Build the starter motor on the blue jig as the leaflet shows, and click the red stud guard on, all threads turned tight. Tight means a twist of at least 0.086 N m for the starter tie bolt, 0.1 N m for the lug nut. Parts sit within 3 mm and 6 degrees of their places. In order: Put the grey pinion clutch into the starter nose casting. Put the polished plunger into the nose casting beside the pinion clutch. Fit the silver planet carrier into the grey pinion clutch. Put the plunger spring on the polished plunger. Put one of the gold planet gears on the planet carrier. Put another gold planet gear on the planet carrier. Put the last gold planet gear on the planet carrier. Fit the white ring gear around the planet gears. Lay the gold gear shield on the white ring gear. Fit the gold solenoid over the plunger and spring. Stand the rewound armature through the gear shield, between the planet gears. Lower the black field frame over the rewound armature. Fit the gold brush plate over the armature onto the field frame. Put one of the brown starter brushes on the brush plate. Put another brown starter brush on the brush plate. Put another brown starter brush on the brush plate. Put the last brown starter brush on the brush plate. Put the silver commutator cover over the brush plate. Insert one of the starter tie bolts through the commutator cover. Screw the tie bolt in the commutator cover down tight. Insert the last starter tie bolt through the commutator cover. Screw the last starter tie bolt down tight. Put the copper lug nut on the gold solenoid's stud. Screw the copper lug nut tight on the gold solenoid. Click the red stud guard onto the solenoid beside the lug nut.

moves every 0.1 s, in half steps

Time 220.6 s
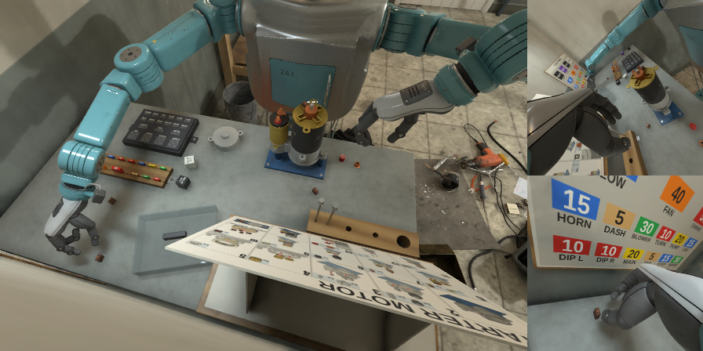C559 R387649295514592465417492445013t515527624i515567626m507544574e416603398 L554599334500600500600500498036t515479624i524428625m506428625e634580363

R500494518505514502500
R501490533509526504500
R500488545512536505500
R501484555516544505500
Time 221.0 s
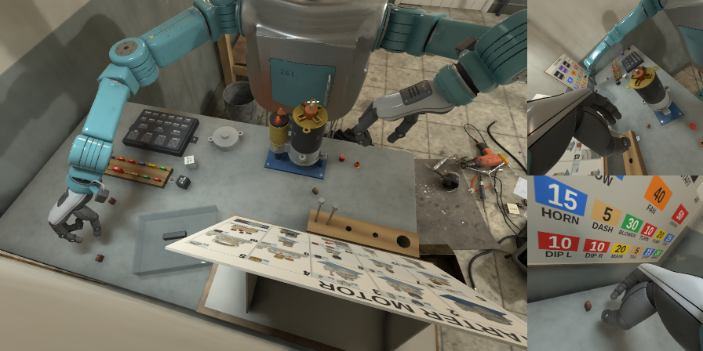C559 R387647303505595469407493463013t515527624i515567626m507544574e413600400 L554599334500600500600500498036t515479624i524428625m506428625e634580363

R499484564519550506500
R498484566521552505500e505476493
R499486568521554503500e512478487
R499490568522554500500e516484483
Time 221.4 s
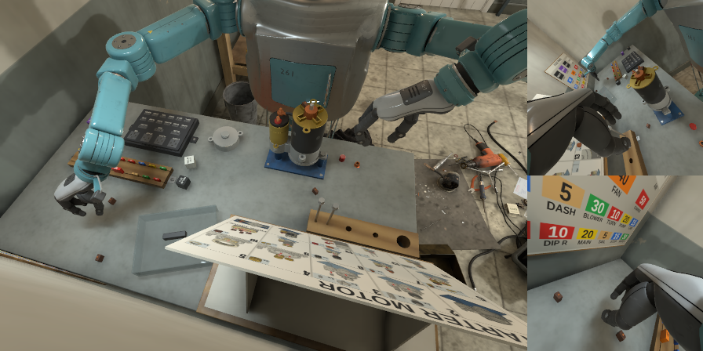C559 R386644315494598481400492494013t515527624i515567626m507544574e413596400 L554599334500600500600500498036t515479624i524428625m506428625e634580363

R499496568522554500500
R497504560521550498500
R498512553518544495500
R498518537515534495500
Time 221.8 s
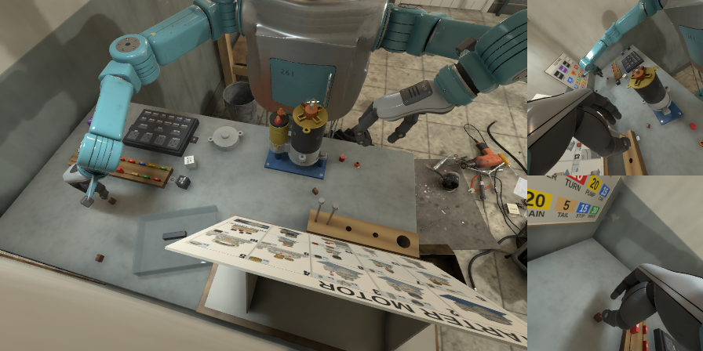C559 R385645330491600498405492531013t515527624i515567626m507544574e417596396 L554599334500600500600500498036t515479624i524428625m506428625e634580363

R498520519510524497500
R501516506506514499500
hold
hold
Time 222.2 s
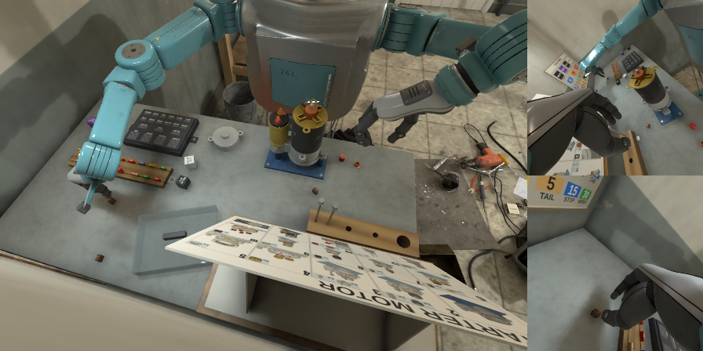C559 R385648332492600503408492539013t515527624i515567626m507544574e420598393 L554599334500600500600500498036t515479624i524428625m506428625e634580363

hold
R500500500
R500502500
R500510500499496498500
R501520502499494498500
R499530503499492498500
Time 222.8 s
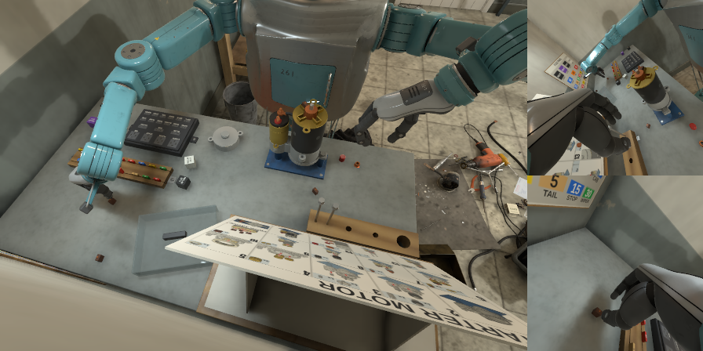C559 R385649331493600503407492537013t515527624i515567626m507544574e419598394 L554599334500600500600500498036t515479624i524428625m506428625e634580363

R499536503500492500500t500502501i500497500
R500538500500494500500t501504500i501495499
R500534500t501500500i500499500
R500526500t500501500i499500500
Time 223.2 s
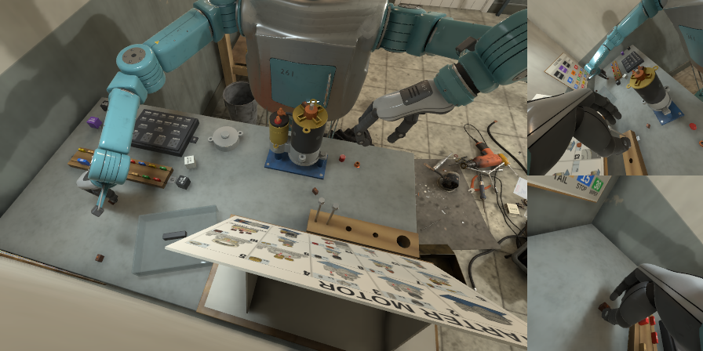C559 R385657332493600502406493533009t515529624i516564625m507544574e419602395 L554599334500600500600500498036t515479624i524428625m506428625e634580363

R500518500
hold
Ri500499500
hold
hold
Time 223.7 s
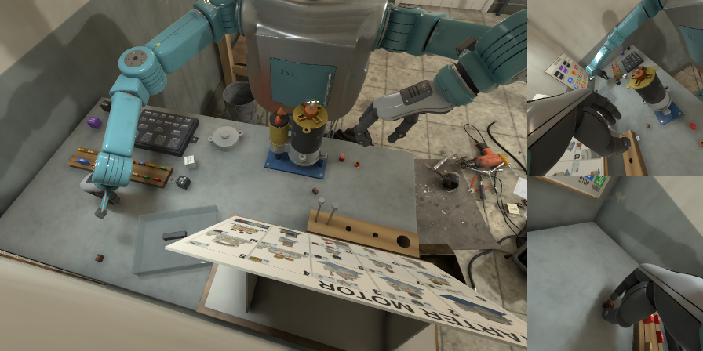C559 R385660332493600502406493533009t515530624i515564625m507544574e419603395 L554599334500600500600500498036t515479624i524428625m506428625e634580363

Rt500504500i501496500
Rt500505500i501495500
Rt500505500i501495500
Rt500505500i500495500
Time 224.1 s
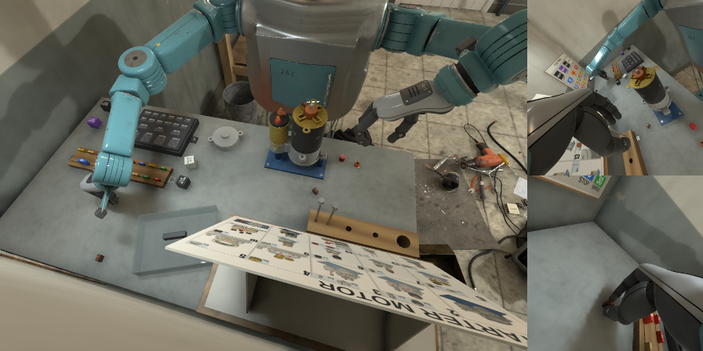C559 R385660332493600502406493533002t515534625i516559626m507544574e419603395 L554599334500600500600500498036t515479624i524428625m506428625e634580363

Rt500505500i500495500
Rt500505500i501495500
Rt500505498i501494498
Rt501513495i502487495m500500497
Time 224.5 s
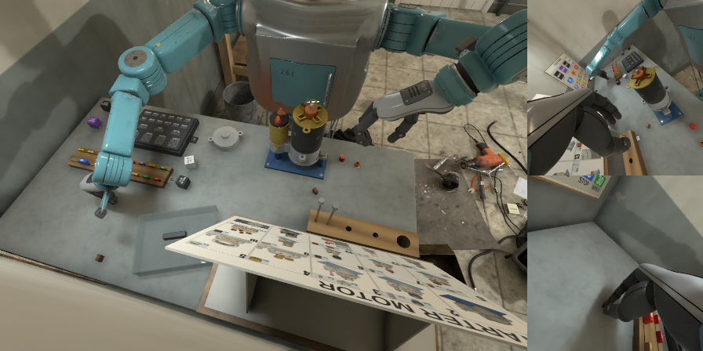C559 R385659332493600502406493533000t515536625i516556626m507544574e419603395 L554599334500600500600500498036t515479624i524428625m506428625e634580363

Rt502521491i503480490
Rt503522491i504480491m500500497
R500496500500498500500t503522491i501479490m500500497
R504480500500496500500t506520492m500500497
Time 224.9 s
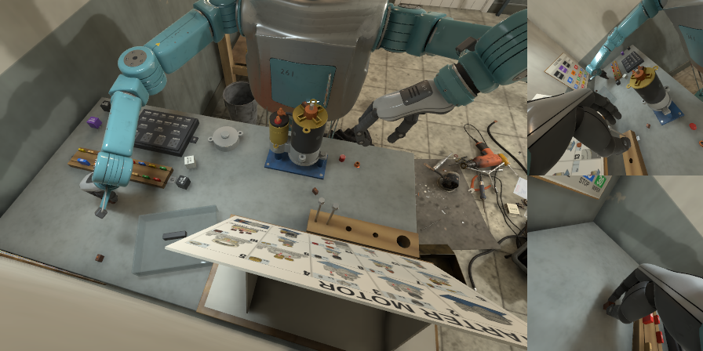C559 R385659332493600502406493532000t511538623i517555625m507544570e419603395 L554599334500600500600500498036t515479624i524428625m506428625e634580363

R515460503500488500500t509521492m500500497e478472518
R544442511500474500500i504480491m500500497
R573432519502460499500
R596426525502450499500t508522491m500500497
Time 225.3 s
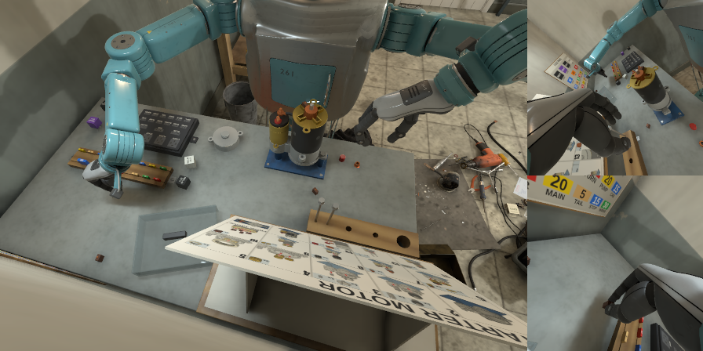C559 R396647334492600501401492511000t514537624i516555625m507544567e412597402 L554599334500600500600500498036t515479624i524428625m506428625e634580363

R607424526500446500500
R613426528500444500500m500500497e478466531
R616430529502444499500e487462522
R616430529502444499500e493452517
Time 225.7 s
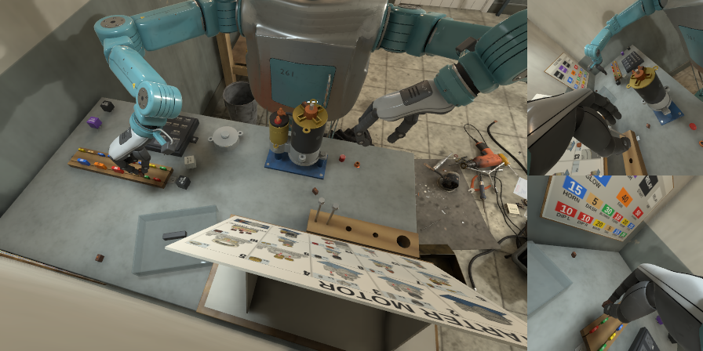C559 R419632340492600497404492472000t516537624i516555625m507544564e407590409 L554599334500600500600500498036t515479624i524428625m506428625e634580363

R618432530501444497500m500501499e503438510
R620434529501444497500e509436504
R620436529502444499500e513446498
R622438528502444499500e519458488
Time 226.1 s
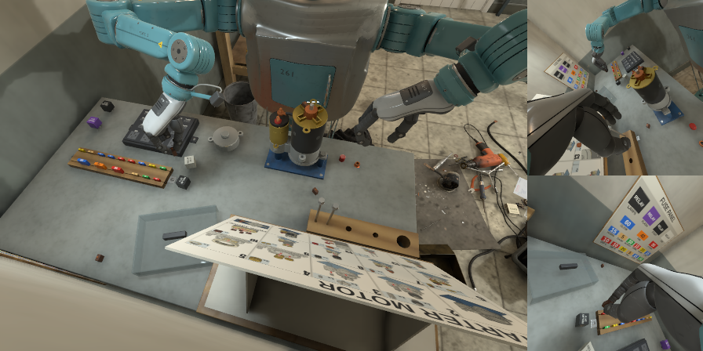C559 R441620345494600495420492441000t516537624i516555625m507545563e408578410 L554599334500600500600500498036t515479624i524428625m506428625e634580363

R623440530502442499500e524460481
R624440529502442499500
R624444529502442499500
R626446528501442497500
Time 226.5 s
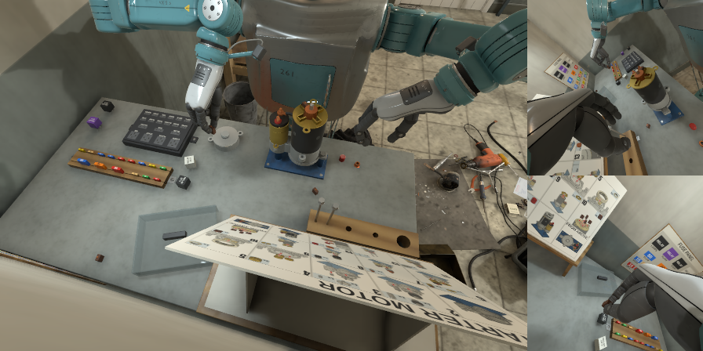C559 R466608351495600493450492414000t516537624i516555625m507545563e414571406 L554599334500600500600500498036t515479624i524428625m506428625e634580363

R627448530501444497500
R628450532502444499500e549462468
R628456532502444499500e554464468
R630460531499442498500e560470467
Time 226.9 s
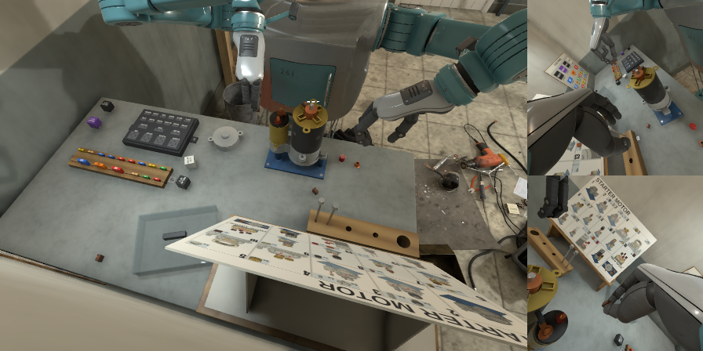C559 R495597359499600493493493401000t516537624i516555625m507545563e424563399 L554599334500600500600500498036t515479624i524428625m506428625e634580363

R630468531499442498500e564480463
R632480530501444497500e571488459
R627498530501446497500e568496461
R605526525502450499500e556518460
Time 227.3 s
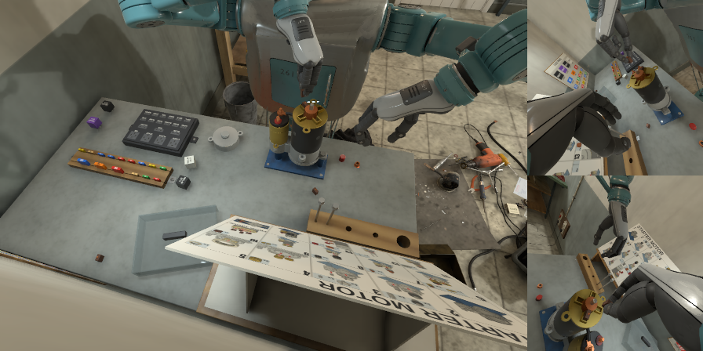C559 R522594365502600493532493406000t516537624i516555625m507545563e438560391 L554599334500600500600500498036t515479624i524428625m506428625e634580363

R576544517500458500500e536530466
R542550508501472497500e513532478
R515540503501484497500e498528487
R503522501499492498500
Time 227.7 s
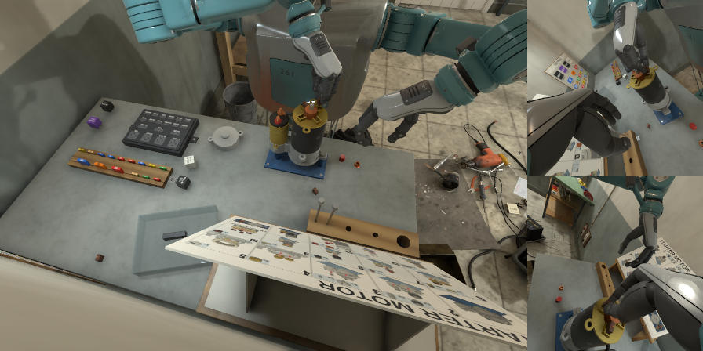C559 R530603367503600494549493413000t516537624i516555625m507545563e443565386 L554599334500600500600500498036t515479624i524428625m506428625e634580363

hold
hold
hold
hold
R498500496
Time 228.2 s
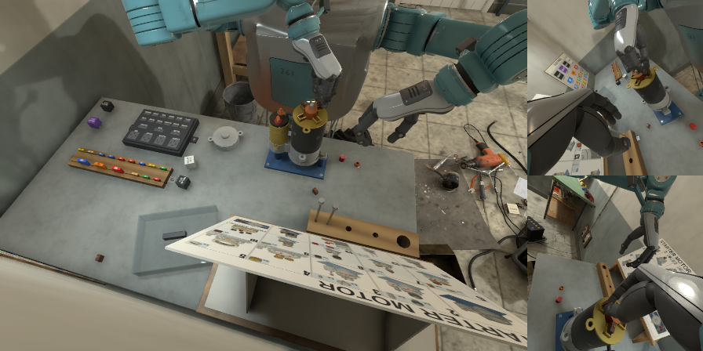C559 R530604367504600493549492413000t516537624i516555625m507545563e443566386 L554599334500600500600500498036t515479624i524428625m506428625e634580363

R495502494503500501500
R494504492
R497506495
R499508498
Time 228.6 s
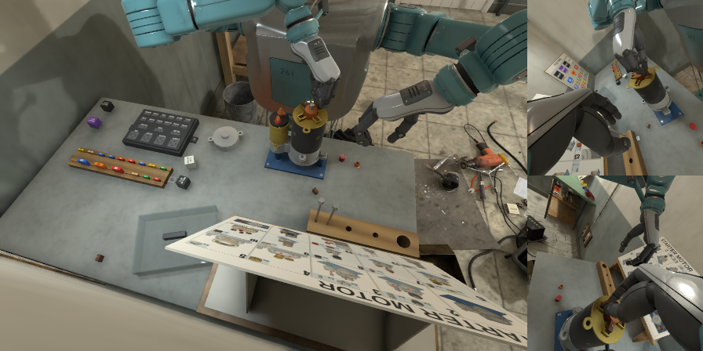C559 R529605365504600495549494413000t516537624i516555625m507545563e442567386 L554599334500600500600500498036t515479624i524428625m506428625e634580363

R500506500
R500506500
R500506500
R500506500
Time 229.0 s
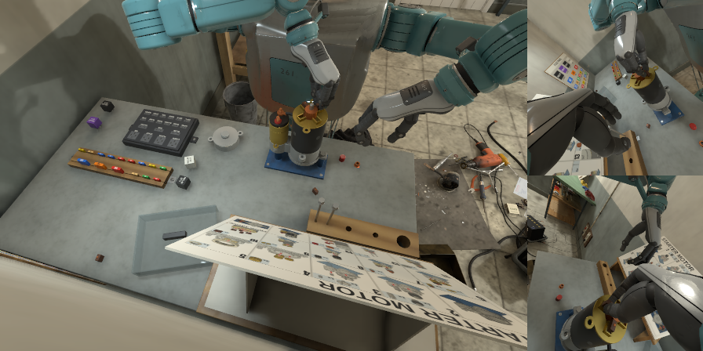C559 R529606365504600495549494413000t516537624i516555625m507545563e442568385 L554599334500600500600500498036t515479624i524428625m506428625e634580363

R500508500
R500508500
R500508500t503523491i504481492
hold
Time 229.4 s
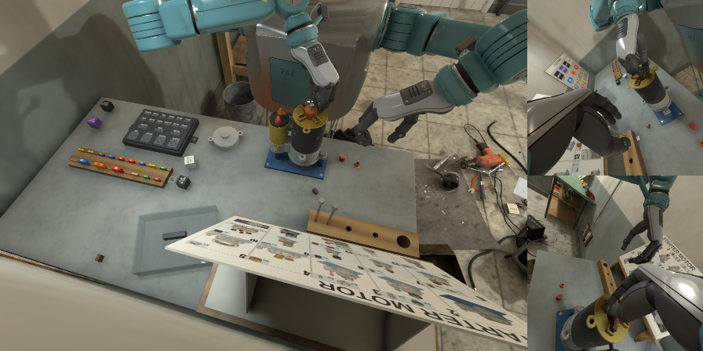C559 R529607366503600495549494413000t516538624i516555625m507545563e442569385 L554599334500600500600500498036t515479624i524428625m506428625e634580363

hold
R499502498
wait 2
Rt503519493i503482493
Rt501508497i501492497
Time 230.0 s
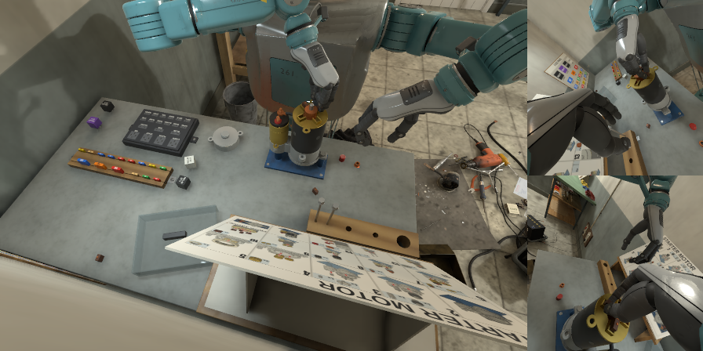C559 R529607365504600495549494413000t516538624i516556625m507545563e442569385 L554599334500600500600500498036t515479624i524428625m506428625e634580363

Rt500499500i500501500
R500502500t500499500
Rt500499500i500502500
Rt500498500i500502500
